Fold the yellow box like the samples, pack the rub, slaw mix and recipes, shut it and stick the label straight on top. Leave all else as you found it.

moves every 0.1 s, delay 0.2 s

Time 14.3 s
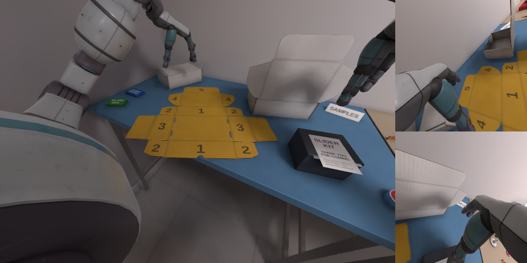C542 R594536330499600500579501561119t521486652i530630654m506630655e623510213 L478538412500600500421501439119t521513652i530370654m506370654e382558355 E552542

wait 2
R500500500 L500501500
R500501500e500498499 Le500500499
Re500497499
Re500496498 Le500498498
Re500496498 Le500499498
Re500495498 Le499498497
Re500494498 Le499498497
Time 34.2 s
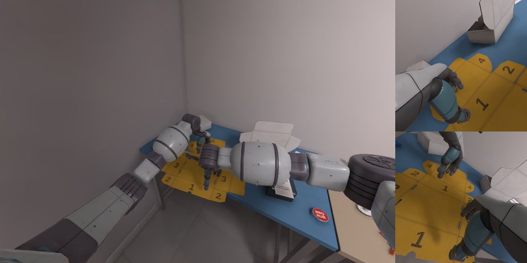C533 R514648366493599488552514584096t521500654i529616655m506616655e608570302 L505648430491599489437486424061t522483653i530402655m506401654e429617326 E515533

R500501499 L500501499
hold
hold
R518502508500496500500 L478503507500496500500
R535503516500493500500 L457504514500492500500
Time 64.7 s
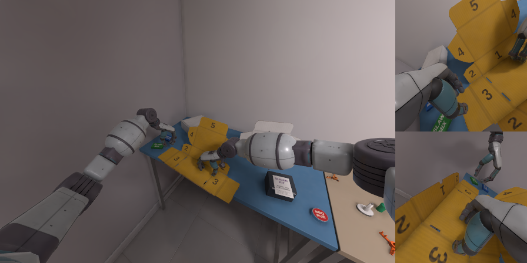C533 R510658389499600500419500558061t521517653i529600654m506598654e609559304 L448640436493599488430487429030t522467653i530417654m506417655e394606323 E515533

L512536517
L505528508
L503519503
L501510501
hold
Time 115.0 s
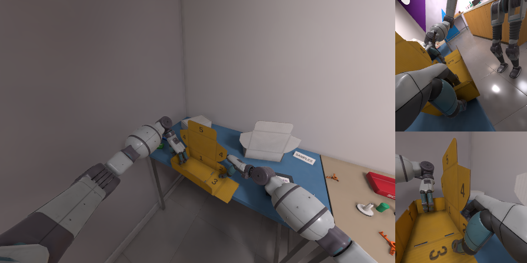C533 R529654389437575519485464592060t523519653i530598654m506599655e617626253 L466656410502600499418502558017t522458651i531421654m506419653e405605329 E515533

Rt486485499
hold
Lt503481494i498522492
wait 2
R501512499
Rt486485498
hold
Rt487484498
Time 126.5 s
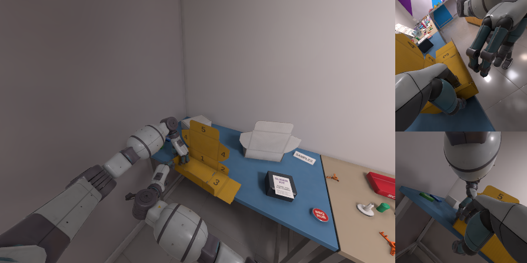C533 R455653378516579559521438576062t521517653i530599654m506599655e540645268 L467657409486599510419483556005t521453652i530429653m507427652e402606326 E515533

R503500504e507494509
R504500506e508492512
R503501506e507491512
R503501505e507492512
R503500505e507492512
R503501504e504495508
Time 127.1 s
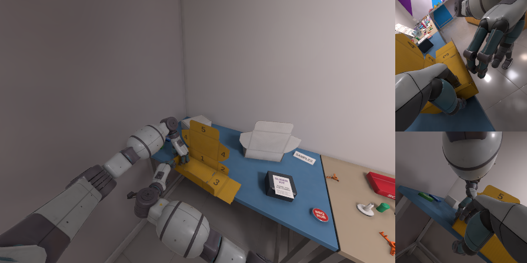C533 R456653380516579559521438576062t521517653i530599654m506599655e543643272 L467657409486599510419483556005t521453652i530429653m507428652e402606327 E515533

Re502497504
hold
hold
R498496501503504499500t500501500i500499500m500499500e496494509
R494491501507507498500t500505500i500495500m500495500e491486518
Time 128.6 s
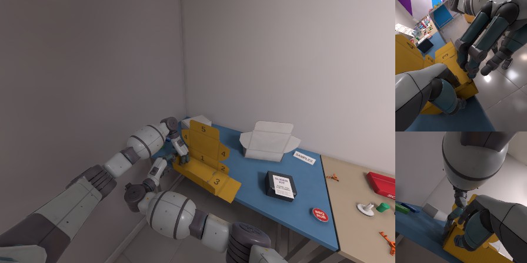C533 R457644389539559571529419552031t521532653i530583654m506583654e534629287 L467657409486599509419483556005t521453652i530429653m506428651e402606327 E515533

R505500508t500507498i500495499m500497499
Rt500499500i500501500m500501500
Rt500497501i500502501
Rt499496501 L500502500
Rt499497501
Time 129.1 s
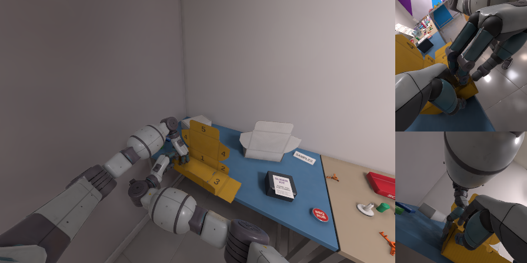C533 R460643393542558570529418550023t522537652i530579653m506580654e533628289 L467657409486599510419483556005t521453652i530429653m506428651e402606327 E515533

R501502501
R502505502
R502507502
R502508502e502499501
R501508502t500501500
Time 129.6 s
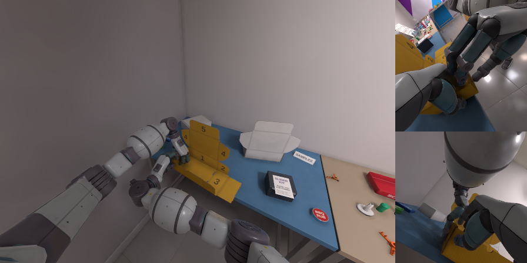C533 R461644394541558570529418550030t521532654i530582655m506582654e533628289 L467657409486599510419483556005t521453652i530429653m506428651e402606327 E515533

R501508502
R501509501
R502510502t500501500 Lt501477491m501513493
R502510502t500501500i500496499
Ri500494499
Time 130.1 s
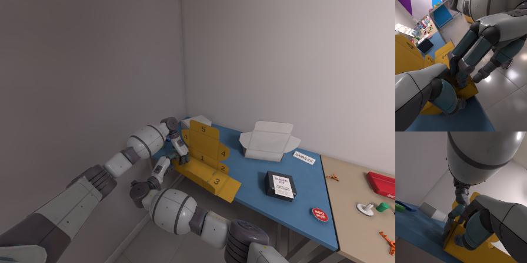C533 R461647394541557571529418549031t521533654i530586655m506582654e533628289 L467657409486599510419483556005t521454652i530429653m506428651e402606327 E515533

Ri500492499
Ri500490499
Ri500489499
Ri500488498
R502507504i501487498
Ri501486497 Lt502480493i500510497m499511495
Ri500485497 Lt501485496i500506498m499508497
Ri500484497 Lt500489496i500504498m500506498
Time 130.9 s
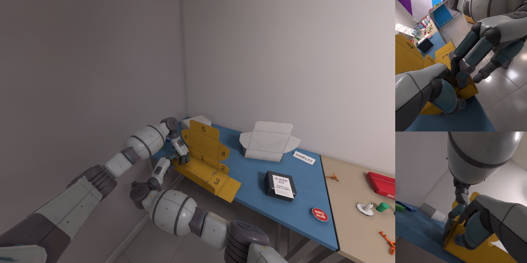C533 R461647394541556572529417548031t521534654i530588655m506582654e532629289 L467657409486599510419483556004t521454652i530429653m507429651e402606327 E515533

Ri500484497 Lt501490497i500502499m501504499
Ri500483496 Lt501491497i500502499m500503499
Ri499482496 Lt501492498i500501500m500503500
Rt500501499 Lt501493498m500502500
Ri500481495 Li500501500
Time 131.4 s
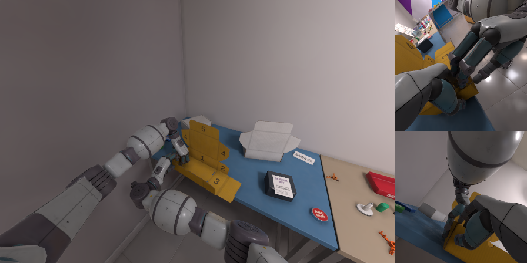C533 R461647394541556572529417548031t521533654i530586655m506582654e532629289 L467657409486599510419483556007t520455652i530428653m506428652e402606327 E515533

Lm500502500
Rt500499500i500484496 Lt502494499
R500505501t500503499i500492498 Li500501500
R499501499497499500500t500506499i500493499m500499500
R498496497i500494499
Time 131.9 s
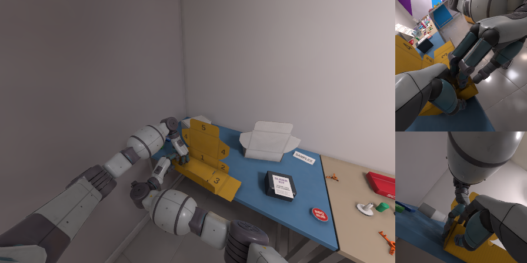C533 R461647394541556572529417548031t521533653i530585655m506582654e532629289 L467657409486599510419483556008t520456653i530427654m506427652e402606327 E515533

R497492496t500503500i500493499 Lt501493498i500502499
R496489495498499500500m500499500
R496488495t500502500
R498491496499499500500t500496501i500503500m500501500
hold
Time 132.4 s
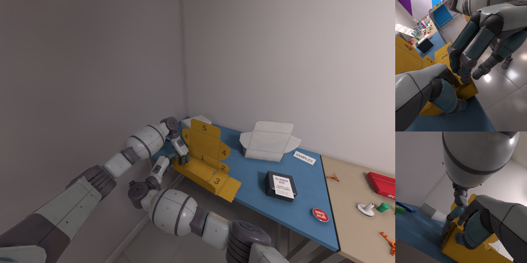C533 R460643392540558571529419551022t522538652i530579654m506581654e534629288 L467657409486599510419483556008t521455653i530427654m506427653e402606326 E515533

R500501499
hold
Rt500499500
hold
hold
R500502500
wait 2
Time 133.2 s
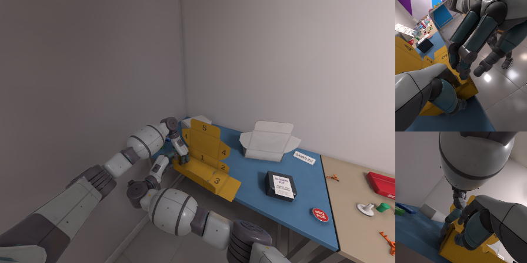C533 R459641391540559571529419551028t521534653i530582654m506582654e535629288 L467657409486599510419483556008t521455653i530427654m506427653e402606326 E515533

hold
Lt501496499i500502500
Lt500499500i500501500m500501500
Lt500501500i500499500m500499500
hold
Li500499500m500499500
Lt500500499i500499500m500499500
Lt500503500i500496500m500496500
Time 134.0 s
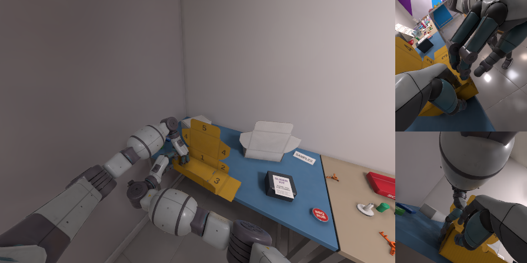C533 R459642391540559571529419551028t521534653i530582654m506582654e535629288 L467657409486599510419483556011t521458653i530426654m506426653e402606327 E515533

Lt500509500i500492500m500492500
Lt501509500i500490500m500491501
Lt501505500i500490501m500495501
Li500492501m500500501
Li500493502
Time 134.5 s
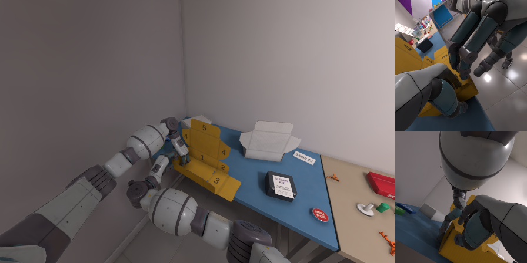C533 R459642391540559571529419551028t521534653i530582654m506582654e535629288 L467657409486599510419483556026t521465653i530420653m506418653e402606327 E515533

hold
Lm500502500
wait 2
R500501502 Lt500499500i500497501m500501500
R501502503 L501502500500499500500t500496501i500502501
R502503504 L501501500500498500500i500503501m501500500
R502503504501499500500 Lt500496500i500504500m500500499
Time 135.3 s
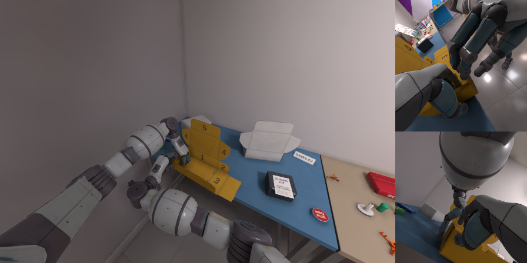C533 R459642391540559571529419551028t521534653i530582654m506582654e535629288 L467657409486599509419483556029t522466653i530417654m506417655e402605327 E515533

R502503504 L500500500501498501500t500494500i500499500
R502503504 Lt500494500
R502502503e502497503 L500499500500499500500t499500500i500500501m500499501
R501502503 L500500500t501490496i500510497m500503499
Lt502479492i500518495m500508498
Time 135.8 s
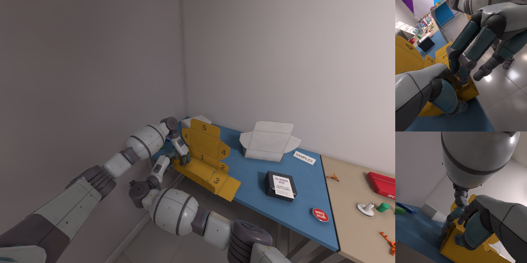C533 R460643392539558571528419551028t521534653i530582654m506582654e535629288 L467656408485598509418482554022t522461654i530419655m506417654e401606326 E515533

R500501501500500499500 Lt503470488i499521492m501510496
Lt502478491
Lt503479491i500517493m500505498
Li500518494
Lm500506498
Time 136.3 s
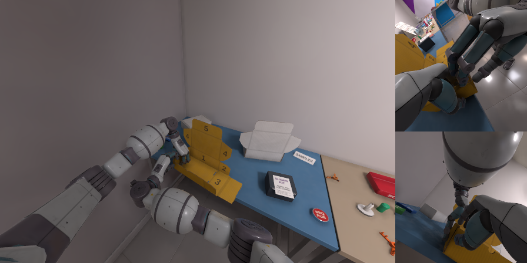C533 R461644394540557571527418551028t521534653i530582654m506582654e535628289 L467656409486599509417483553005t521450650i529426653m506423652e401606326 E515533

Lt503479491i499519493
R500500500 L500500499
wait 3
R502501500500501500500 Lt503477491m500507498
R504503500500502500500 L500500500
R504505500
R502507500
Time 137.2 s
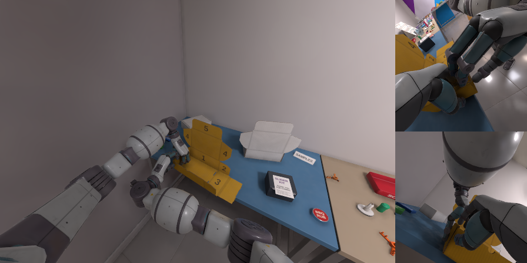C533 R461644393540557571528418550028t522534653i530582654m506582654e535628289 L467656408486599509417483553005t521450651i529427653m506424652e401606326 E515533

R501508500
R501509500
R502509501t499500500i500498500 Lt504477490i500520492m501508497
R502510501
Ri500495500
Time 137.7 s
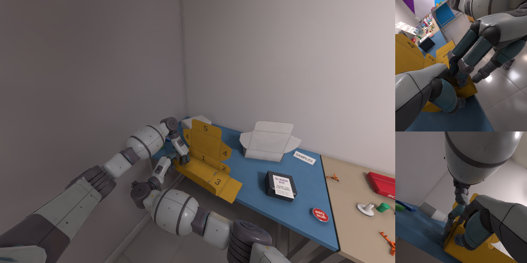C533 R462646393541557571528418550029t522534653i530585655m506582654e535629288 L467657408486599509417483553005t521450651i529426654m506424653e401606326 E515533

hold
Ri499491499
Ri499490499
Ri499489498
Ri500488498
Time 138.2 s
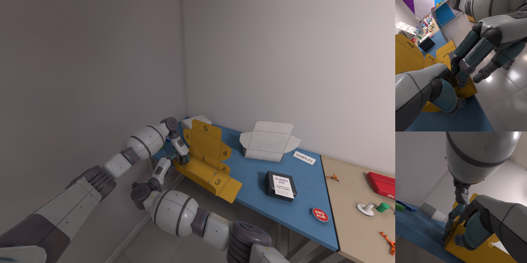C533 R461647393541556572528417549031t521534653i530588655m506582654e534629288 L467657409486599509417483553004t521450651i528427653m506424653e402606326 E515533

Ri500487498
Ri500486497 Lt502488496i501511497m500504498
Ri500486497 Lt500499500i500500501m500501500
Ri500485497 Lt500501500i500499500m500499500
Ri500485497
Ri499484497 Lt500500499i500500499m500499500
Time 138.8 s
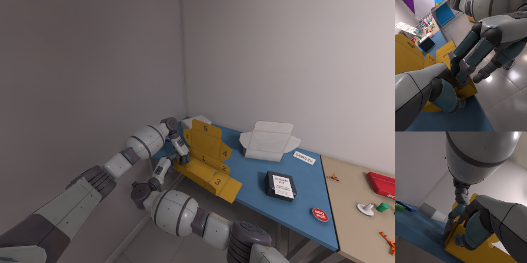C533 R461647393541556572528417549030t521534653i530586655m506582654e534629288 L467657409486599509417483553006t521452652i529426654m506424653e402606326 E515533

Li500499500m500499500
Ri499484496 Lt501505500i499495500m500495500
Ri500483496 Lt501512501i500492500m500493501
Lt501512501i501493500
Ri500482495 Li502497501
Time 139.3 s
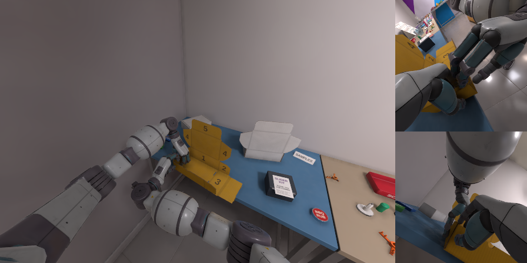C533 R462647394541556572528417549030t521534653i530585655m506582654e534629288 L467656409486599509417483553012t520454651i528423654m506421653e401606327 E515533

Lt500503501i501501501m500500501
Ri499482495 Lm500501500
Lm500502500
Ri499482495
hold
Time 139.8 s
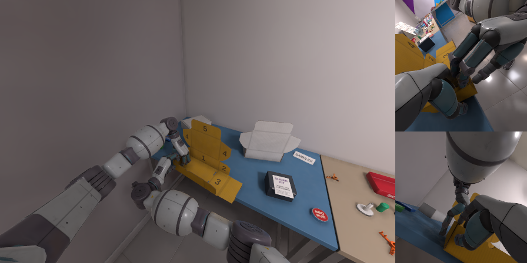C533 R462646394541556572528417549029t521534653i530584655m506582654e534629288 L467656409485599509417483553029t521466653i529418655m506416655e401606327 E515533

hold
Ri500482495
hold
L500500503
Ri500482495
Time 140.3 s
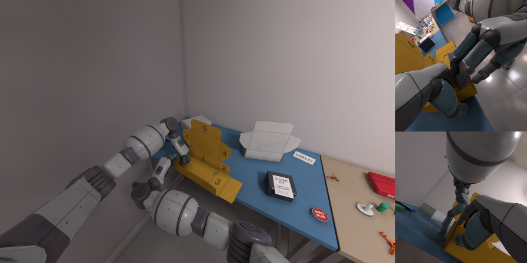C533 R462646394541556572528417549029t521534653i529583655m506582654e534629288 L467656409485599509417483553028t521466653i529418655m506417654e401606327 E515533

Rt501500500
hold
hold
hold
hold
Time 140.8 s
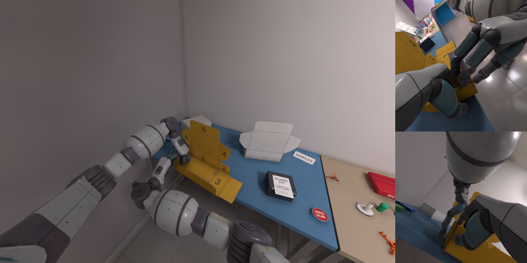C533 R462646394541556572528417549028t522534653i530582654m506582654e534629288 L467656409485599509417483553028t521466653i529418655m506417654e402606327 E515533

L500485501
L500468502
Ri499483496 L500456502
L499461502499500499500
L498473506496499494500
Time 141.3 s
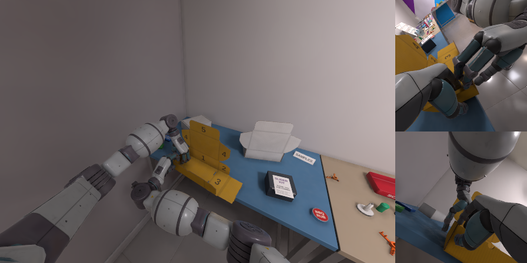C533 R462646394541556572528417548028t522534653i530581654m506582654e534629288 L467650409486598509417483553028t521466653i529418655m506417654e401604328 E515533

L496484512492498488500
L495496515489498484500
Ri500485495 L495501516490498484500
L496507512493499488500
L498511506496500494500
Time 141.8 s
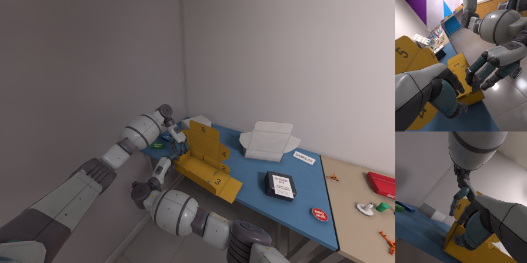C533 R462646394541556572528417549028t522534653i530581655m506582654e534629289 L467637411496600503415495553028t521466653i529418655m506417654e403600331 E515533

Ri499485496 L499511503
Ri499485496 L500509502
L500510501
R500507501i500485496 L499511501
R499502498 L499512501
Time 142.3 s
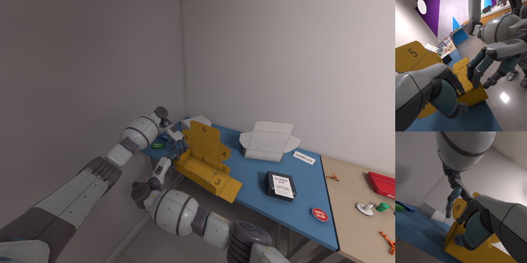C533 R462646394541556572528417549028t522534653i529582654m506582654e534629289 L466640414511599494415513552028t521466653i529418655m506418654e406600332 E515533

R497495495498499501500 L499514501m499500502e497501499
R495490492498499501500 Le497501499
R495487493498499501500i500492498 Lm499497505
R496491496i500499500 L498513501499499502500m500495505
Ri500511503 Lm500494506
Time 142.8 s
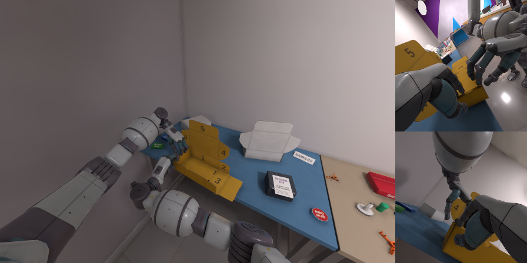C533 R461644392540558571529418550022t522534653i529570652m506582654e535629289 L467640414512599494416513552026t521466653i529418655m506421651e405600332 E515533

Ri500513503 Lm500493506
Ri500510502 L499513501m499492506
Ri500505501 Lm499492506
Lm499492505
hold
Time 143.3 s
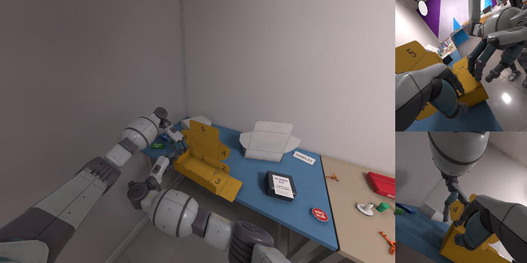C533 R460641390539559571529419551027t522534653i529580654m506582654e536629289 L467640414513599494415514551027t521466653i529418655m506420653e405600332 E515533

R500502505 Lm499492505
R500503505
hold
R500502503 Lm499492505
hold
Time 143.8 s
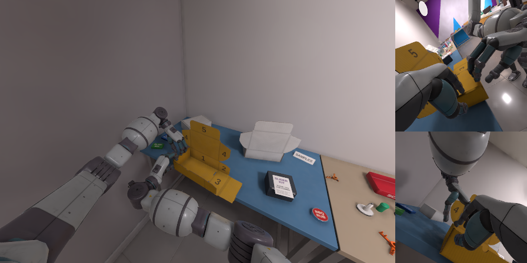C533 R460642391539559571529419551028t522534653i529582655m506582654e536629289 L467640414513599494415514551027t521466653i529418655m506419654e405600332 E515533

hold
R515493489495498503500t500499500i500501500m500501500e525503498 Lm499491506
R531486476491496507500e550503497
R546484470489496510500e563505493
R549489471488497511500e559508487 L502514500
R550494473488498510500e555511481 L503502499501498505500
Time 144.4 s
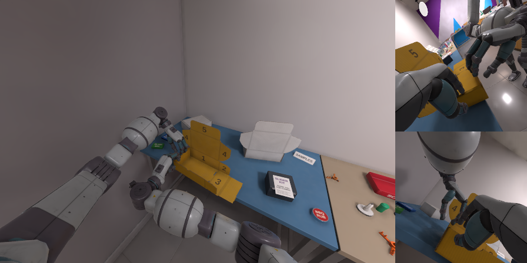C533 R466639386535564569531423556029t522533653i530583655m506583654e545630288 L467640415513599494415514551028t521466653i529418655m506417655e406600332 E515533

R549495475488498510500e552510478 L507490498502497508500m499490504
R549494475489498510500e550507475 L524486494503496509500
R550492473489498510500e549504473 L541487490504496508500m500500499
R552494472489498510500e548503471 L554495485504497507500m501506497
R553498474489498510500e548502469 L553506486503497506500m501507496
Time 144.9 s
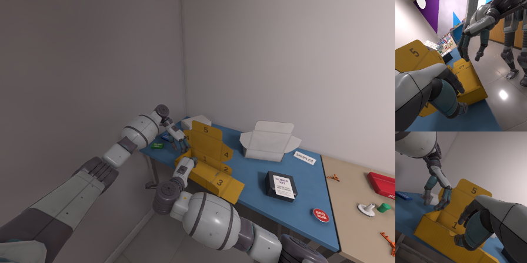C533 R486636371520580557539440570030t522533653i530583655m506583654e572634277 L468637413507600495413509549031t521466653i529418655m505410659e404599331 E515533

R554503482490498510500e550500467 L538523491
R554507491491498511500e551496465 L520539496501499501500m500502499
R554513500492497511500e550493463 L506545498
R553515507494497510500e547490464 L501538499500500500500m500501500
R553518514496498509500e543488467 L499529500
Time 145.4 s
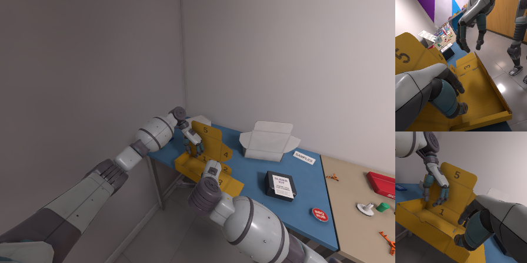C533 R513635359500591542545462581030t522533653i530583655m506583654e597634262 L490641408498600501411497545028t521466653i529418655m506417655e412604331 E515533

R550522518497498509500e537488471 L500526499
R545525526499499506500e527490479 L500520500
R539526531501499504500e518492488 L500514500
R534528535e510494495 L499512500
R531526534e505496499 L499511499
